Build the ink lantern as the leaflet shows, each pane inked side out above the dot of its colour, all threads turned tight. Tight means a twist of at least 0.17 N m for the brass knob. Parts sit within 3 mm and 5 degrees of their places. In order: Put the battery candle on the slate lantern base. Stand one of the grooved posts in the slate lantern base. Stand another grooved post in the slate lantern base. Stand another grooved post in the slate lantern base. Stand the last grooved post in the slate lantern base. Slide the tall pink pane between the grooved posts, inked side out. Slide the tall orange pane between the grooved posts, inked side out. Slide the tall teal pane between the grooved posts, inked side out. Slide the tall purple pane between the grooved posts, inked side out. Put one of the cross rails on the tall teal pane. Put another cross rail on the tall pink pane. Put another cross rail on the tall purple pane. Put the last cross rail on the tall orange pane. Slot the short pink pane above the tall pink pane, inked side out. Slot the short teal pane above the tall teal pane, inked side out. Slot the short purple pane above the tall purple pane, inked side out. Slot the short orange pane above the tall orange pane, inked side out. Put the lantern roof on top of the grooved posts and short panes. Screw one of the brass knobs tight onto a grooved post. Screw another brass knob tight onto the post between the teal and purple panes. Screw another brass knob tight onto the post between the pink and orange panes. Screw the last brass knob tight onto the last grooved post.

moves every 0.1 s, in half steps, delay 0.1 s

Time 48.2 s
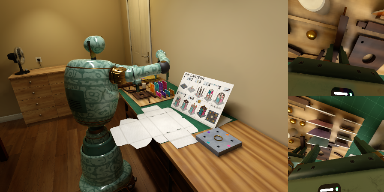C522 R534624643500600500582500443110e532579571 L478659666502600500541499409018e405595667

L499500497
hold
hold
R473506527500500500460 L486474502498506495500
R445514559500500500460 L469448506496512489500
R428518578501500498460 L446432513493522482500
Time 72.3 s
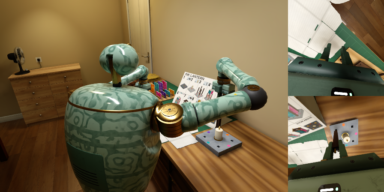C522 R601613476501600501544500410017e597571404 L494637565501600501426500567032e433601529

R501508498501500498500
R501508498499500497500
R498508499
R498508499
R500508500
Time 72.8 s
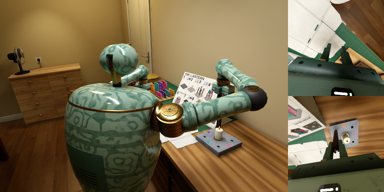C522 R601616476502600500544499410017e597573404 L494637565501600501426500567032e433601529

R501510498
R499510497
R498510499
R498510499
R498510499
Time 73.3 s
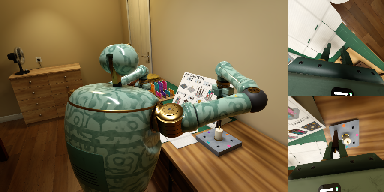C522 R601619476502600500544499410017e598574403 L494637565501600501426500567032e433601529

R499510497
R499510497
R498510499
R500508500
R500504500
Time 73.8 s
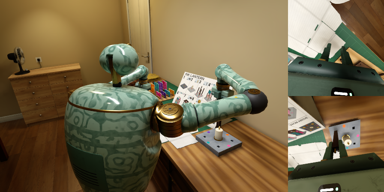C522 R601622476502600501544500410017e598575403 L494637565501600501426500567032e433601529

hold
hold
R500500500
hold
hold
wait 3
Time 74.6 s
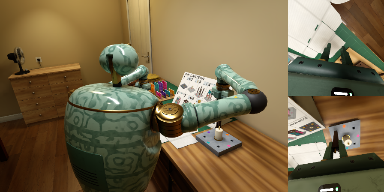C522 R602622476502600500544499410017e598575404 L494637565501600501426500567032e433601529

hold
hold
R500498500500500500517
hold
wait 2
R499492497
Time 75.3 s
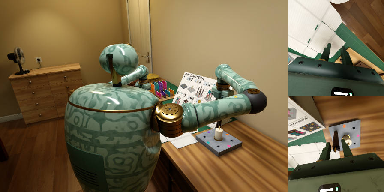C522 R602622476502600500544499410034e598575404 L494637565501600501426500567032e433601529

R499470497
R496444498502498501500
R487426501504492502500
R475422502505482504500
R448432508509462509500
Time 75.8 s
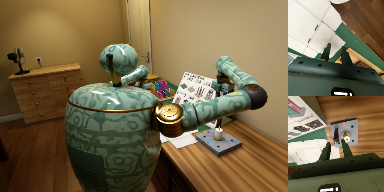C522 R598605476500600504552503415034e597569404 L494637565501600501426500567032e433601529

R423448512516442514500
R404458514519428517500
R398466514522422521500
R393470514525420518500
R391468513530422516500
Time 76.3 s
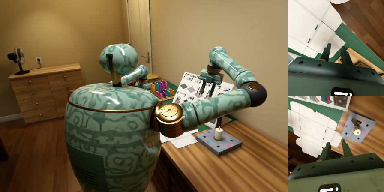C522 R575596480481597515589523462034e597569405 L494637565501600501426500567032e433601529

R391466515536422514500
R392468516538424513500
R393468514542426510500
R391466513546426510500
R391466513550428507500
